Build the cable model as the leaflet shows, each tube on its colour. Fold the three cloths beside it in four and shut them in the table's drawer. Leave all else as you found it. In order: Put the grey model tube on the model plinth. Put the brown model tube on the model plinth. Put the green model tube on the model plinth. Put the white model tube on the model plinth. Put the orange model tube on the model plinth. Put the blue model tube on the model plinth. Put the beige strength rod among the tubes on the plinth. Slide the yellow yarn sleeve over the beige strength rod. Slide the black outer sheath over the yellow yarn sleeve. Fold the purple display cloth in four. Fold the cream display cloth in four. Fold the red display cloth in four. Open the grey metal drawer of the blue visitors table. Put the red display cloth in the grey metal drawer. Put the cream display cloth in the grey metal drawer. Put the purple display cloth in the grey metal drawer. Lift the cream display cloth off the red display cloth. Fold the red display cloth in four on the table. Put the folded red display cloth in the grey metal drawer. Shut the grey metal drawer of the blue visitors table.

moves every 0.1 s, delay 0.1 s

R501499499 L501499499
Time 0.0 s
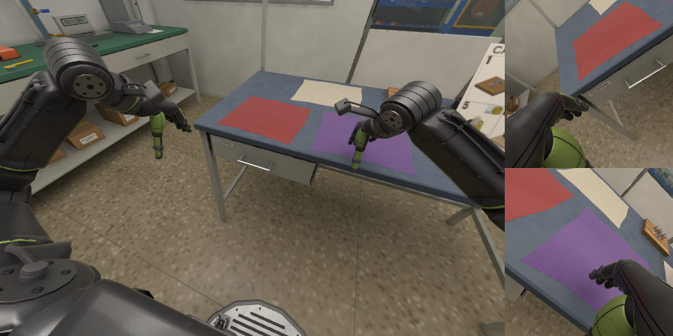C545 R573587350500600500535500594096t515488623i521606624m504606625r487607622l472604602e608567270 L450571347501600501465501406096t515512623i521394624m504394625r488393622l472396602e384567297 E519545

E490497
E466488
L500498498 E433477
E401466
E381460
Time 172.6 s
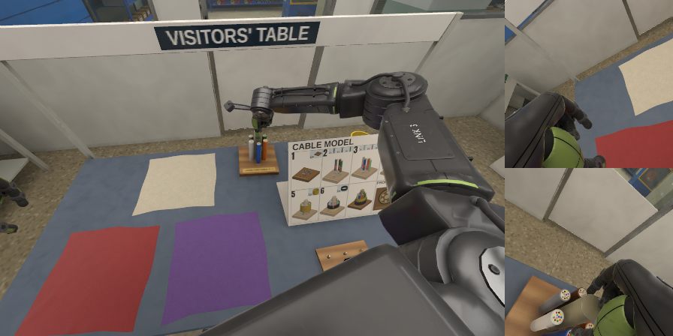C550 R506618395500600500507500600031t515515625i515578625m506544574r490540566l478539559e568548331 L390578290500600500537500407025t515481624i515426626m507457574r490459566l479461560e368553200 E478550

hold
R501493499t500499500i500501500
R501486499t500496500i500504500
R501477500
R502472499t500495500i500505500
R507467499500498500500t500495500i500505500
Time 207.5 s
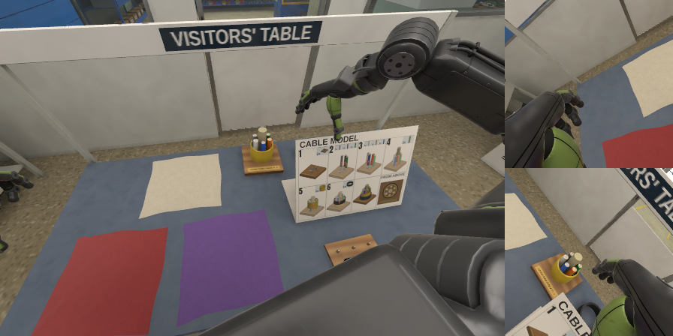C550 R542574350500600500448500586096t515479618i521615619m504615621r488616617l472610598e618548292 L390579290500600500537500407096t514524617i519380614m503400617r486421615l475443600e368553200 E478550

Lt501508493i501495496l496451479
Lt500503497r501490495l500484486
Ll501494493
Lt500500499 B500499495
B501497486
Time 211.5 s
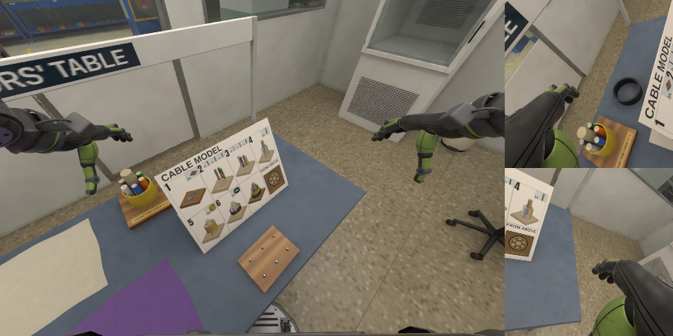C547 R589575319500600500490500600096t515479618i521615619m504615621r488616617l472610598e633549234 L426579331500600500493500400096t515536606i521370607m504370609r487369605l469375584e368554259 E504547

E604490
E570493
hold
hold
hold
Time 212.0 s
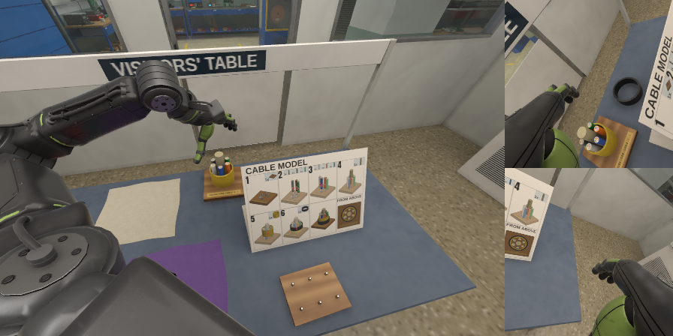C545 R619576269500600500535500594096t515479618i521615619m504615621r488616617l472610598e621549174 L478580352500600500450500413096t515536606i521370607m504370609r487369605l469375584e394555313 E530545

hold
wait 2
L500499500
L503500503500502500500
L507501508500504500500
L511502514500506500500
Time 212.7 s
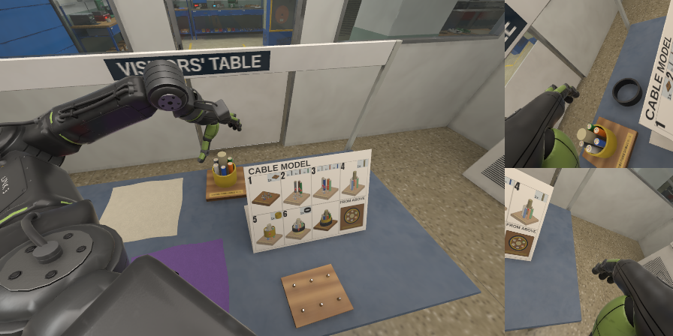C545 R619576269500600500536500593096t515479618i521615619m504615621r488616617l472610598e621550173 L480580353500600500448500415096t515536606i521370607m504370609r487369605l469375584e395555315 E530545

L515503518500507500500
L520504523500509500500
L524504528500512500500
L526504530501513500500
L525504529501512499500
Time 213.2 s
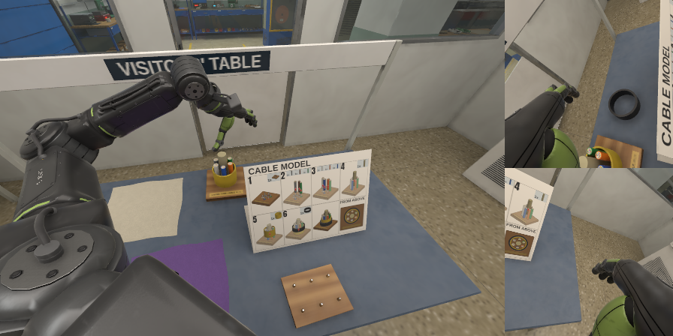C545 R619576269500600500536500593096t515479618i521615619m504615621r488616617l472610598e620549173 L492583367499600499432499427096t515536606i521370607m504370609r487369605l469375584e407560325 E530545

L525504529501512499500
L525505529501512500500
L527508527501513500500
L527511524501513500500e531505514
L528515521501512499500e530504512
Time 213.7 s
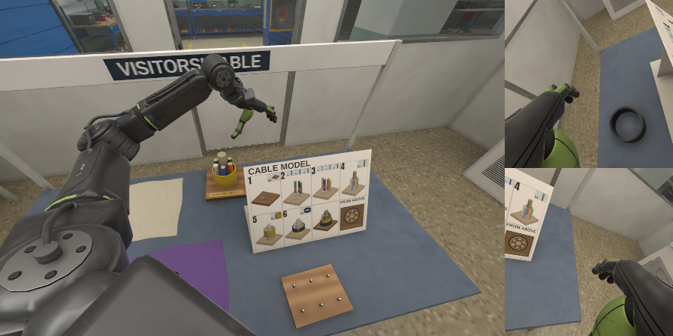C545 R619576268500600500536500593096t515479618i521615619m504615621r488616617l472610598e620550173 L506587382499600499417499445096t515536606i521370607m504370609r487369605l469375584e424564334 E530545

L528517519501512499500
L528521515500512500500
L528524512500511500500
L525528510501511499500
L521530509501511499500
